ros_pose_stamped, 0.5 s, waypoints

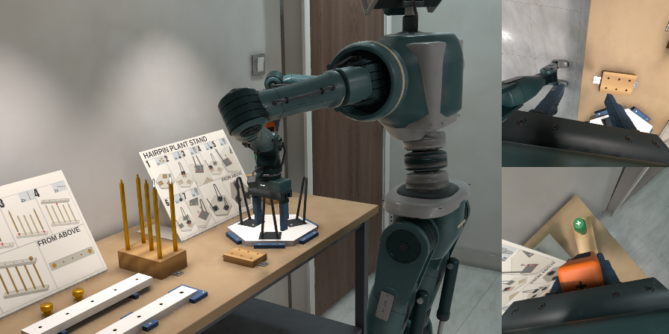R 652 -271 238, 28 -16 -95, -49 -87 1, 42. L 296 255 131, -1 -1 -100, 99 -11 0, 75. Base. Camera -540 1491 647, 57 -79 -24, -82 -58 -4
right_pose: {position: {x: 0.6518, y: -0.2708, z: 0.2382}, orientation: {x: 0.955, y: -0.248, z: 0.155, w: 0.043}}
right_gripper: {position: 0.0418}
left_pose: {position: {x: 0.2956, y: 0.2551, z: 0.1307}, orientation: {x: 0.746, y: 0.666, z: -0.005, w: 0.001}}
left_gripper: {position: 0.0753}
base: {forward: 0.0000, left: 0.0000, turn_left: 0.000}

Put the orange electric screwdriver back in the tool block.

right_pose: {position: {x: 0.6500, y: -0.2679, z: 0.2265}, orientation: {x: 0.955, y: -0.248, z: 0.156, w: 0.043}}
right_gripper: {position: 0.0320}
left_pose: {position: {x: 0.2954, y: 0.2552, z: 0.1307}, orientation: {x: 0.746, y: 0.666, z: -0.005, w: 0.001}}
base: {forward: 0.0000, left: 0.0002, turn_left: 0.000}
